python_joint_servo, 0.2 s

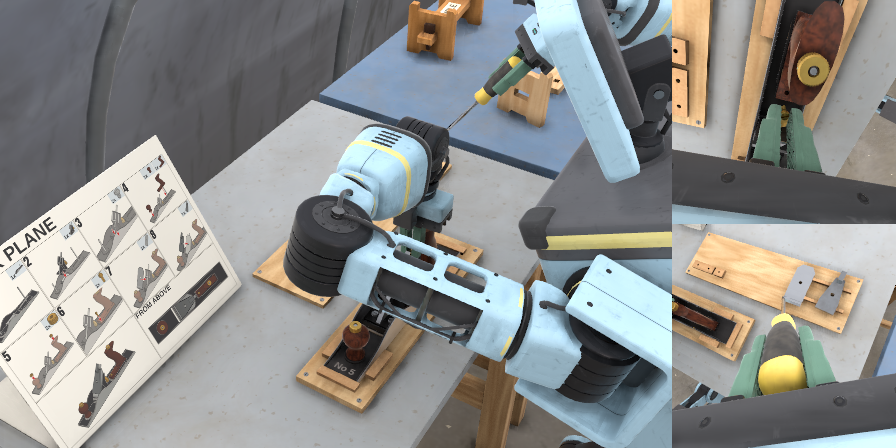R joints 131 85 -74 133 -78 72 17, 420 -296 263, 53 38 -76, 57 -82 -1, 29. L joints 130 19 -98 110 -79 82 1, 413 27 107, 0 0 -100, -100 -4 0, 8. Torso joints 406. Base. Camera -51 990 1025, 42 -65 -63, -84 -54 0
right.servo_j([2.287, 1.486, -1.286, 2.320, -1.368, 1.260, 0.297])
right.gripper.move(0.029)
left.servo_j([2.276, 0.329, -1.714, 1.917, -1.379, 1.439, 0.024])
left.gripper.move(0.008)
torso.move(0.406)
base.move(0.000, 0.000, 0.000)

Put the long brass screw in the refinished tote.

right.gripper.move(0.000)
left.servo_j([2.253, 0.332, -1.724, 1.932, -1.402, 1.423, 0.011])
left.gripper.move(0.006)
